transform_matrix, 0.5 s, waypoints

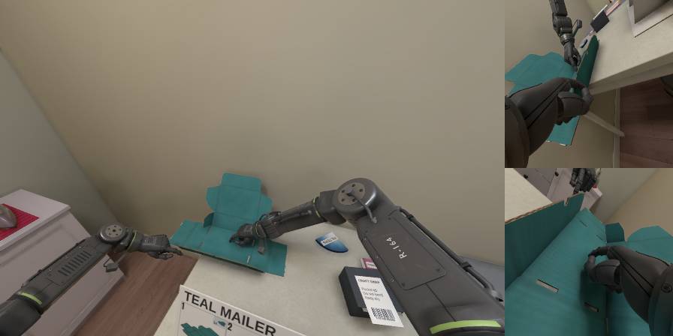R 546 -11 803, 4 9 -100, 49 87 10, 0, tips 28 66 80, 25 93 101, 5 34 53, -8 32 49, -18 31 46. L 508 274 825, 3 -18 -98, -16 97 -19, 0, tips 27 -65 79, 20 -92 102, 5 -34 54, -8 -32 49, -18 -32 46. Base. Camera 141 -7 1449, 83 -8 -55, -10 -100 0
right matrix: -0.872 0.488 0.043 0.546 0.490 0.867 0.089 -0.011 0.006 0.099 -0.995 0.803; gripper: 0.000; thumb: 0.028 0.066 0.080; index: 0.025 0.093 0.101; middle: 0.005 0.034 0.053; ring: -0.008 0.032 0.049; little: -0.018 0.031 0.046
left matrix: -0.987 -0.158 0.030 0.508 -0.161 0.970 -0.185 0.274 0.000 -0.187 -0.982 0.825; gripper: 0.000; thumb: 0.027 -0.065 0.079; index: 0.020 -0.092 0.102; middle: 0.005 -0.034 0.054; ring: -0.008 -0.032 0.049; little: -0.018 -0.032 0.046
base: 0.000 0.000 0.000

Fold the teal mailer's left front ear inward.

right matrix: -0.875 0.483 0.031 0.542 0.484 0.873 0.061 -0.013 0.002 0.069 -0.998 0.795; index: 0.025 0.074 0.106; ring: -0.009 0.032 0.049
left matrix: -0.989 -0.145 0.023 0.511 -0.146 0.974 -0.173 0.283 0.002 -0.174 -0.985 0.824; thumb: 0.027 -0.066 0.080; index: 0.023 -0.093 0.102; little: -0.019 -0.032 0.046
